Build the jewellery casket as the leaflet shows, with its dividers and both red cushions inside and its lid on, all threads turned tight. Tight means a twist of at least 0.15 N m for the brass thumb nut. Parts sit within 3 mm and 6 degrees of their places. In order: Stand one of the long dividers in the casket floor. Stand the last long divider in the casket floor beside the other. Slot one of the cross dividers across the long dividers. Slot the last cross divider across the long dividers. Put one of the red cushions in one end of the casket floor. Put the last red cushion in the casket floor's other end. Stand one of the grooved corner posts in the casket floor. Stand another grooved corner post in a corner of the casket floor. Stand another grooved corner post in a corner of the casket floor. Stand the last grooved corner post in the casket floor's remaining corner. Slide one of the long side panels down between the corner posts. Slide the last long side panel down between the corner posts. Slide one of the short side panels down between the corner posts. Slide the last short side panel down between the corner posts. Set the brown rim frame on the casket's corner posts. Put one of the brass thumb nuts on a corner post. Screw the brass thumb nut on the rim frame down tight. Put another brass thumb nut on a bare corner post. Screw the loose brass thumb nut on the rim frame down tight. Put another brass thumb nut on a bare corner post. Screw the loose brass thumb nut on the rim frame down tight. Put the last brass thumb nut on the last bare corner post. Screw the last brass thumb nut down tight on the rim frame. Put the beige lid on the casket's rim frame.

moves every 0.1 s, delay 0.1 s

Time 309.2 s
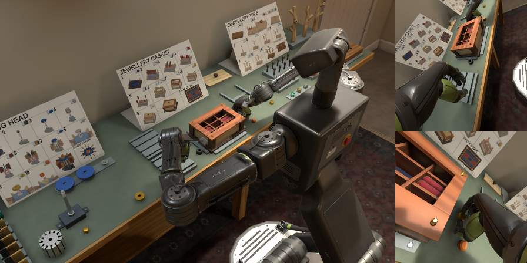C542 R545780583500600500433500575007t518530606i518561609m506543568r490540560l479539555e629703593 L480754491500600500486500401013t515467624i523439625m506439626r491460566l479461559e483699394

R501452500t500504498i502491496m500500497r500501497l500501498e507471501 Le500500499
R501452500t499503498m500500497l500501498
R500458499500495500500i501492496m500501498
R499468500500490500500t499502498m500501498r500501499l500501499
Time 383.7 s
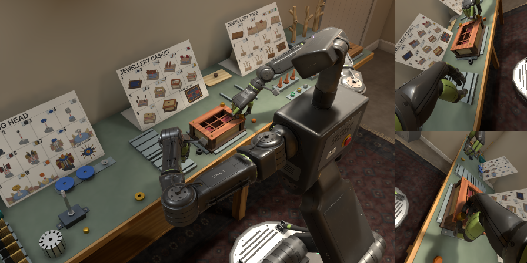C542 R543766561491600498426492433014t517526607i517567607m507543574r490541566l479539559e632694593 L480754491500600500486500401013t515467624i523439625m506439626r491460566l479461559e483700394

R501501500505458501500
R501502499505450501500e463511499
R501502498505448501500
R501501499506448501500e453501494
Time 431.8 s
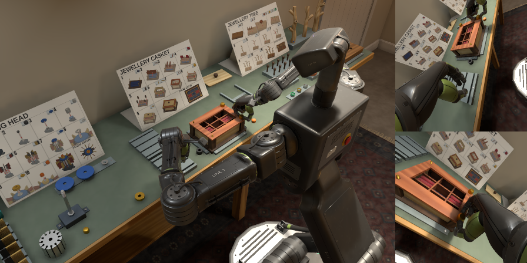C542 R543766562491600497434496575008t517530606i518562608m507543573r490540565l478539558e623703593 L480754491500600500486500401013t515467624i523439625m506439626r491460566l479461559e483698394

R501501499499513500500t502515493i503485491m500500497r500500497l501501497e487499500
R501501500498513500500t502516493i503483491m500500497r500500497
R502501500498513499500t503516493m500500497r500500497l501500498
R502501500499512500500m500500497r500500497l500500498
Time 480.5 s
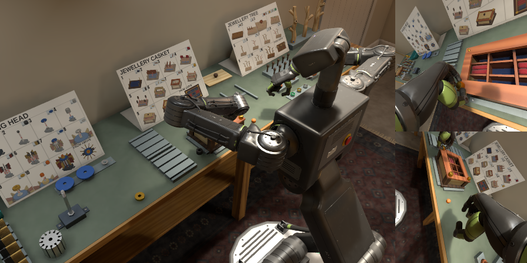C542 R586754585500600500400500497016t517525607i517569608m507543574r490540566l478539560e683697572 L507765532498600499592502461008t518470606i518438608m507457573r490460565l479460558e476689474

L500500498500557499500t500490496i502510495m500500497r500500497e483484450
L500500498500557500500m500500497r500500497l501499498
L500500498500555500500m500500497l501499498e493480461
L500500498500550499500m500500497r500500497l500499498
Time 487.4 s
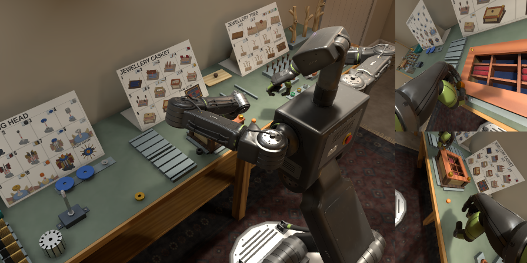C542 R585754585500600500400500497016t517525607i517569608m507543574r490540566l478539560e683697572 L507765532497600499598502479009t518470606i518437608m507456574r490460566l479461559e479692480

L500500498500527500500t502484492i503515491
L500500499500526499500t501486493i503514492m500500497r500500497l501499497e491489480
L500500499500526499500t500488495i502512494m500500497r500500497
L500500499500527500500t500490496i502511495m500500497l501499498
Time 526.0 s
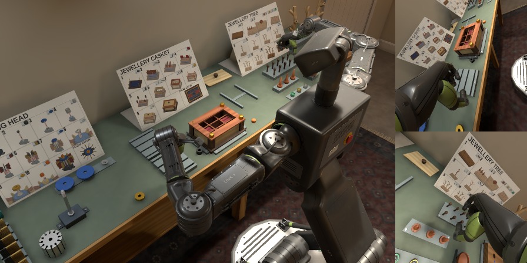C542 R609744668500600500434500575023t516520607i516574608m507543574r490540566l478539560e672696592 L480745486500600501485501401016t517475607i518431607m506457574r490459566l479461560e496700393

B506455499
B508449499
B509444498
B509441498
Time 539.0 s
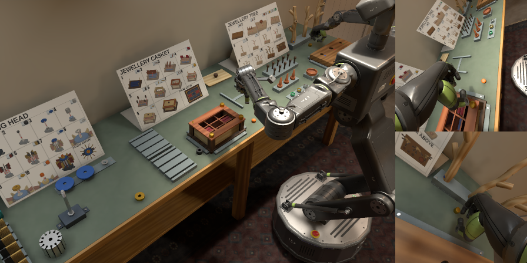C542 R674774753500600500434500575003t517534606i518560608m507544571r490541563l479540557e731704675 L548745571500600500483500401016t517475607i518431607m506457574r490459566l479461560e561700475

R500466499r500500502
R500458498m500500502r500500502
R498456495499496500500m500500502
R494461490499491500500r500499501
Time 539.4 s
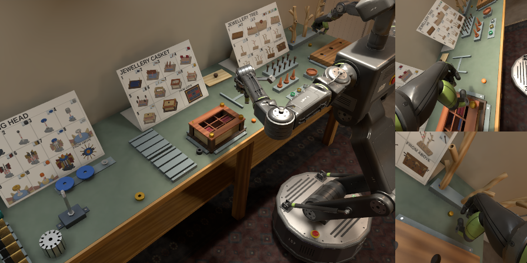C542 R674757752500600500432500573004t517533606i518560608m507543573r490541565l479540559e734699674 L548745571500600500483500401016t517475607i518431607m506457574r490459566l479461560e561700475

R486476481500486500500
R480491472500483500500e506495498
R476498468500481500500e505497498
R475499467500481500500e503499499
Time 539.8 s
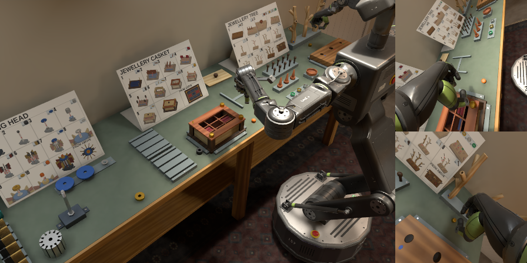C542 R666750741500600500416500555004t517533606i518560608m507543574r490540566l479540559e736697673 L548745571500600500483500401016t517475607i518431607m506457574r490459566l479461560e561699475

R476501467499481500500
R477499468499481500500
R477499468500482500500
R476499467500482500500
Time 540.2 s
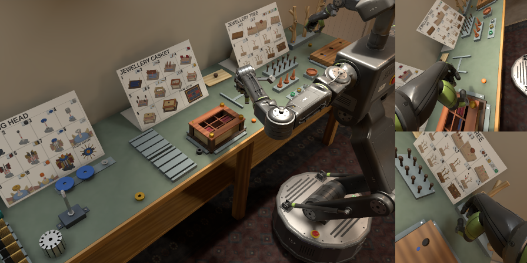C542 R654749726501600500404500526004t517533606i518560608m507543574r490540566l479540559e736698673 L548745571500600500483500401016t517475607i518431607m506457574r490459566l479461560e561699475

R476500467500481500500e494498504
R476500467499481500500e491498504
R476499468499482501500e490499505
R476499467500482501500e488500505
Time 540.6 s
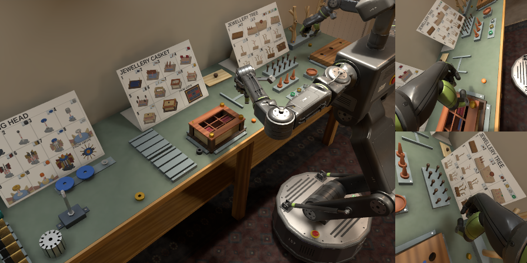C542 R644749712500600500400500498004t517533606i518560608m507543574r490540566l479540559e732698675 L548745571500600500483500401016t517475607i518431607m506457574r490459566l479461560e561700475

R477499467500481500500e487499505
R477499467500481500500e484499507
R477499468500482500500e482499506
R476499468500482500500e480500506
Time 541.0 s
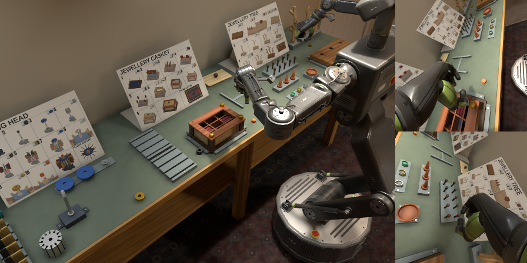C542 R635748699500600500403500474004t517533606i518560608m507543574r490540566l479540559e726698677 L548745571500600500483500401016t517475607i518431607m506457574r490459566l479461560e561700475

R476499467500481500500e477500507
R476500467500481500500e477500506
R477500467500482500500e475500505
R477499467499482500500e473500505
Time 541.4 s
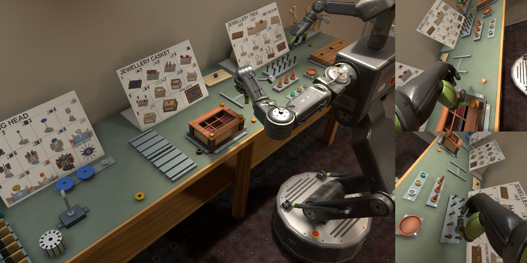C542 R625748685500600500414501448004t517533606i518560608m507543574r490540566l479540559e716698680 L548745571500600500483500401016t517475607i518431607m506457574r490459566l479461560e561700475

R477499468499481500500e471499504
R477499468500481500500
R477499468500482500500
R477500467500482500500
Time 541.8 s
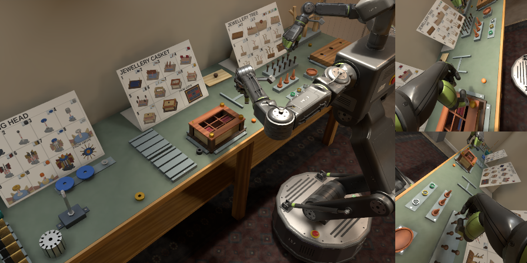C542 R615747671501600500432500426004t517533606i518560608m507543574r490540566l479540559e702699681 L548745571500600500483500401016t517475607i518431607m506457574r490459566l479461560e561700475

R477499467500482501500
R478499467500481501500e464498497
R478500467500481500500e462496495
R477499468500482500500
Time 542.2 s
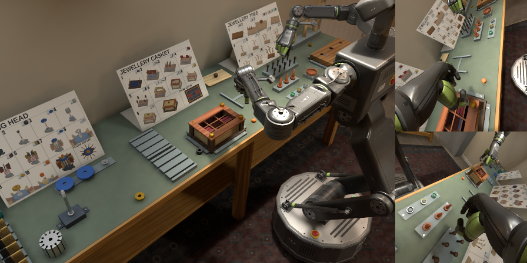C542 R603746655500600500459500409004t517533606i518560608m507543574r490540566l479540559e687699679 L548745571500600500483500401016t517475607i518431607m506457574r490459566l479461560e561700475

R477499467500482500500
R478499468500482500500
R478500468500481500500
R478499468500481501500e459496482
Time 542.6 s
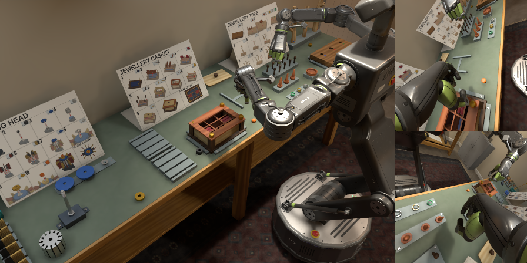C542 R594746643501600500482500402004t517533606i518560608m507543574r490540566l479540559e669700674 L548745571500600500483500401016t517475607i518431607m506457574r490459566l479461560e561700475

R478499467500482501500
R478499468500482500500
R480500471500484500500
R483500475500486500500
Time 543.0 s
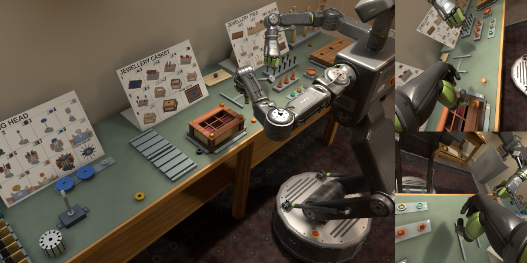C542 R584745629500600499509499400004t517533606i518560608m507543574r490540566l479540559e652699663 L548745571500600500483500401016t517475607i518431607m506457574r490459566l479461560e561700475

R487500480501489501500
R491500484501493501500
R496500491500497500500
hold
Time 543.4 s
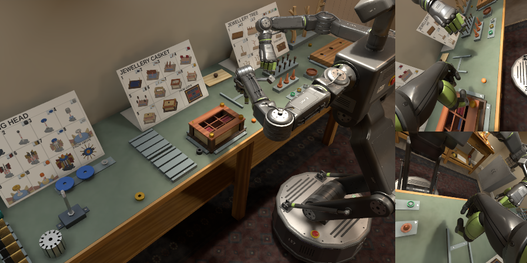C542 R580745622500600500520500402004t517533606i518560608m507543574r490540566l479540559e644699656 L548745571500600500483500401016t517475607i518431607m506457574r490459566l479461560e561700475

hold
hold
hold
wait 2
R502500500e500493500
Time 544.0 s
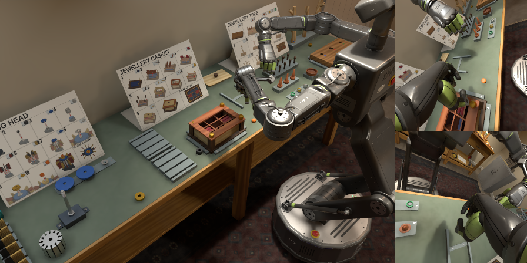C542 R580745623500600500520500402004t517533606i518560608m507543574r490540566l479540559e644699656 L548745571500600500483500401016t517475607i518431607m506457574r490459566l479461560e561700475

R503500501e500493500
Re500496500
hold
hold
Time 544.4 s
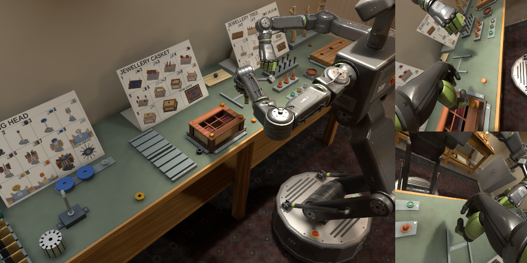C542 R580745623500600500520500402004t517533606i518560608m507543574r490540566l479540559e645698657 L548745571500600500483500401016t517475607i518431607m506457574r490459566l479461560e561700475

hold
R508501508500503500500t499488500i498512500
R515501518500507500500t499487500i498513500
R522501529500512501500t500491500
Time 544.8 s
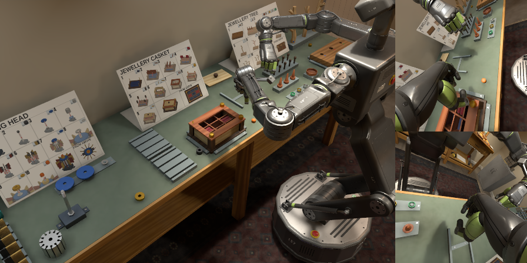C542 R583745626501600500515500401018t517524606i517570608m507544574r490540566l479540559e649698661 L548745570500600501483501401016t517475607i518431607m506457574r490459566l479461560e561700475

R527500535500515501500t500496500
R530500539500517500500i500501500
R531501540500517500500e545496525
R530501538499518500500
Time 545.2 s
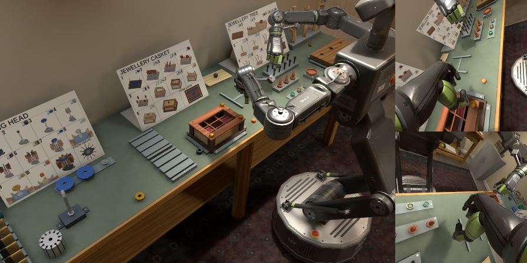C542 R594745643500600500491500400023t517520606i516573608m507544574r490540566l479540559e667699673 L548745571500600500483500401016t517475607i518431607m506457574r490459566l479461560e561700475

R528500535499518500500
R527501534500518500500
R527501535500519500500
R527501535500519500500e539496508
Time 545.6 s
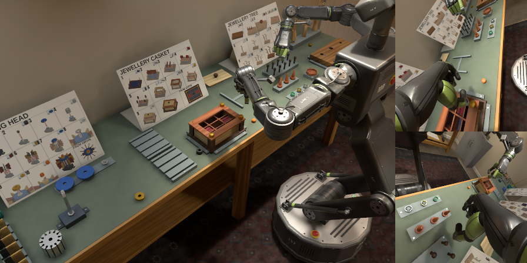C542 R606745658500600500464500407023t517520606i517573608m507544574r490540566l479540559e686699679 L548745571500600500483500401016t517475607i518431607m506457574r490459566l479461560e561700475

R527501535500518500500e538495505
R527501535500518500500e536497503
R527501535500518500500e535499501
R528501535500518500500e533498500
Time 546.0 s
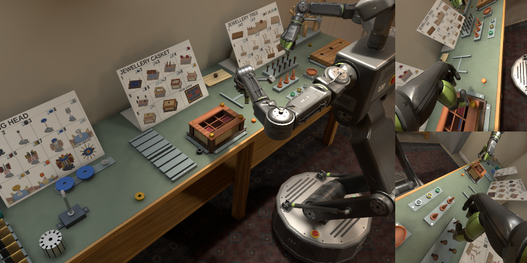C542 R617745673500600500440500420023t517520606i517573608m507544574r490540566l479540559e702698681 L548745571500600500483500401016t517475607i518431607m506457574r490459566l479461560e561700475

R528501535500519500500e532497498
R527501535500519500500
R527501535500518500500
R527501535500518500500
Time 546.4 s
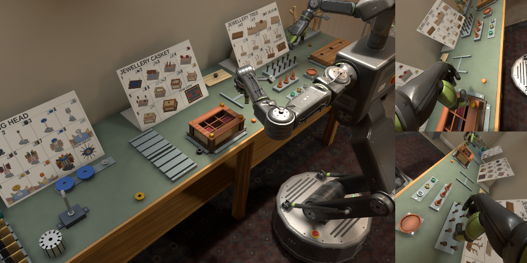C542 R628745689500600500420500440023t517520606i517573608m507544574r490540566l479540559e715698680 L548745571500600500483500401016t517475607i518431607m506457574r490459566l479461560e561700475

R527501534500518500500
R527501534500519500500
R527501534500519500500e520496495
R527501535500518500500e517495495
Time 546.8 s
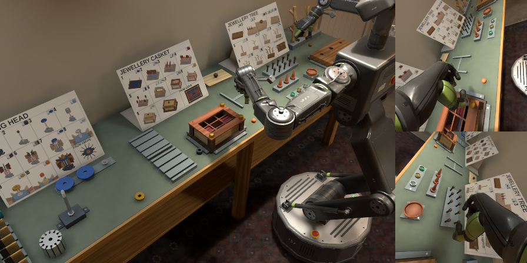C542 R640745706500600499405499468023t517520606i517573608m507544574r490540566l479540559e725698678 L548745571500600500483500401016t517475607i518431607m506457574r490459566l479461560e561699475

R527500534501518500500e515496495
R527501534501518500500
R527500534500518500500
R527501534500518500500
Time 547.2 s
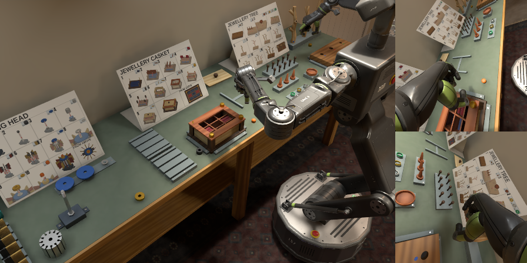C542 R650745719500600500400500492023t517520606i517573608m507544574r490540566l479540559e730698676 L548745571500600500483500401016t517475607i518431607m506457574r490459566l479461560e561699475

R526501534501519500500
R526502533501519500500
R526505532500518500500
R522511528500518500500
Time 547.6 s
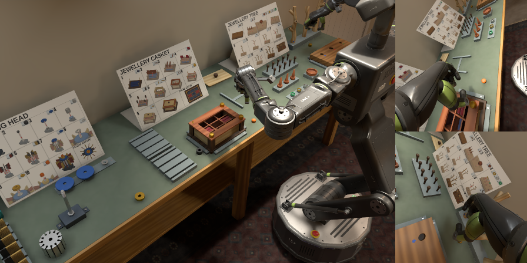C542 R662747736500600500403500523023t517520606i517573608m507544574r490540566l479540559e733698675 L548745571500600500483500401016t517475607i518431607m506457574r490459566l479461560e561699475

R518517523500519500500e503500499
R515523519501519500500e504501499
R513527517501518500500e503504498
R512529515501518500500e500506501
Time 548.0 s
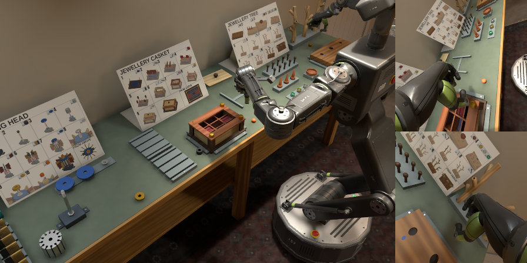C542 R668757745500600500413500549023t517520606i517573608m507544574r490540566l479540559e734700674 L548745571500600500483500401016t517475607i518431607m506457574r490459566l479461560e561700475

R512529516501518500500
R512528515500518500500
R510526514500517500500
R506520512501514500500
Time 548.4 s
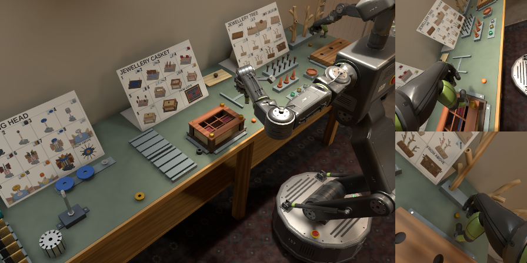C542 R672768751500600500427500568023t517520606i517573608m507544574r490540566l479540559e732703675 L548745571500600500483500401016t517475607i518431607m506457574r490459566l479461560e561700475

R501515511501510500500
R495512514
R491512516
R489509515
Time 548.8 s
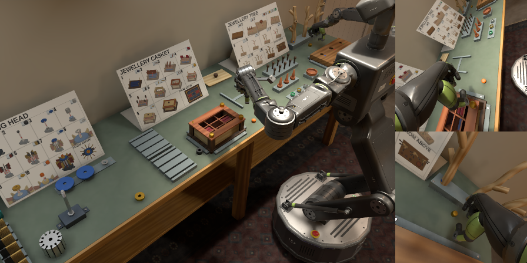C542 R670774758500600500433500574023t517520606i517573608m507544574r490540566l479540559e724706677 L548745571500600500483500401016t517475607i518431607m506457574r490459566l479461560e561700475

R490506513
R494503507
hold
hold
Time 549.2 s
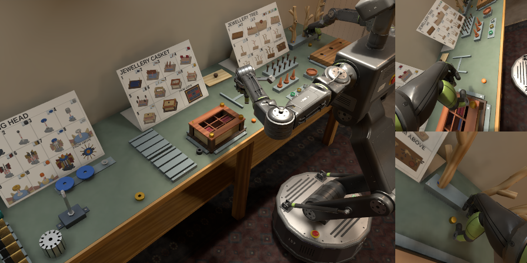C542 R668775760500600500433500574023t517520606i517573608m507544574r490540566l479540559e718709679 L548745571500600500483500401016t517475607i518431607m506457574r490459566l479461560e561700475

R500500500500501500500
R500500500
hold
hold
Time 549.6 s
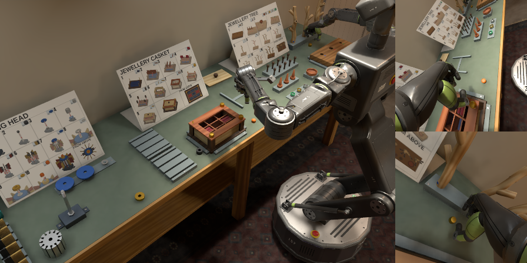C542 R667775761500600500434500575023t517520606i517573608m507544574r490540566l479540559e717708679 L548745571500600500483500401016t517475607i518431607m506457574r490459566l479461560e561700475

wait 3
R500500499
R499500499
hold
R500501499
hold
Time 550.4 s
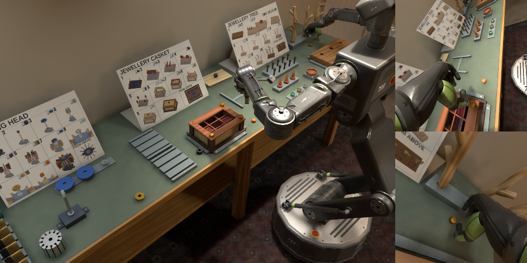C542 R667775760500600500434500575023t517520606i517573608m507544574r490540566l479540559e718708679 L548745571500600500483500401016t517475607i518431607m506457574r490459566l479461560e561700475

hold
R500505499
R500511499
R500516499
R500518499
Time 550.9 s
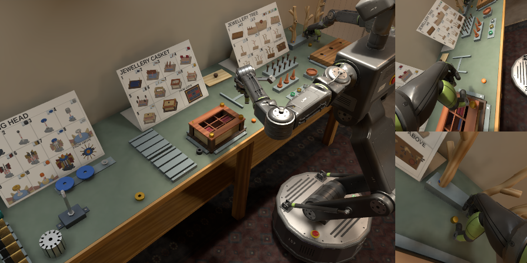C542 R667779760500600500433500575023t517520606i517573608m507544574r490540566l479540559e716711678 L548745571500600500483500401016t517475607i518431607m506457574r490459566l479461560e561700475

R501518499
R501518498
R502521498
R502523498
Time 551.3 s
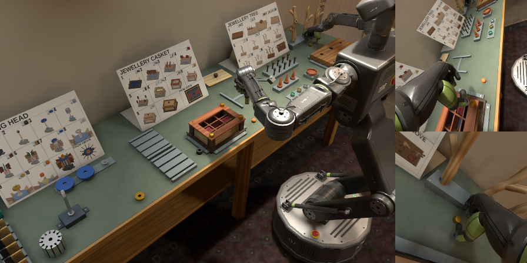C542 R667781760497600503434496575023t517520606i517572605m507544574r490540566l479540559e715713678 L548745570500600501483501401016t517475607i518431607m506457574r490459566l479461560e561699475

R502523498i499502504
Ri499503505
hold
Ri499504506
